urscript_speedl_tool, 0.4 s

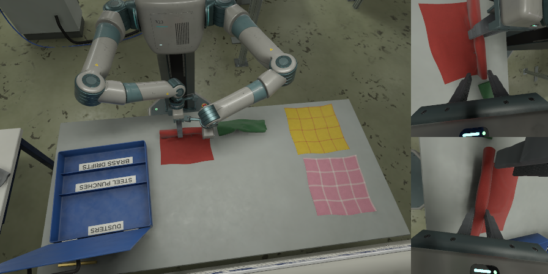R -87 1121 592, 4 94 -33, 11 -33 -94, 29. L 36 1067 579, -3 96 28, -10 -29 95, 49. Base. Camera 2045, 3 89 45, 100 -4 0

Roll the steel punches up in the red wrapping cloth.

speedl(in_tool([0.001, -0.003, 0.001, 0.64, 0.01, 0.00]), a=5) # right
rq_move(214) # right
speedl(in_tool([-0.001, 0.011, 0.001, 0.49, 0.00, 0.00]), a=5) # left
rq_move(157) # left
set_base([0.000, 0.000, 0.000])
